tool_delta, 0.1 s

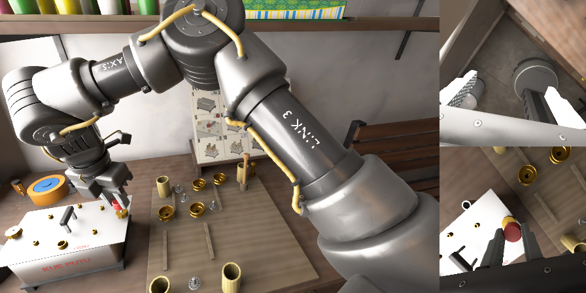R -243 366 344, 4 98 17, 98 0 -21, 27. L -502 260 -57, 0 100 0, 76 0 65, 110. Base. Head -34 32. Camera 541, 0 52 85, 100 0 0

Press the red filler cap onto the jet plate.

R469470486505500480473 L500500500 B500500500
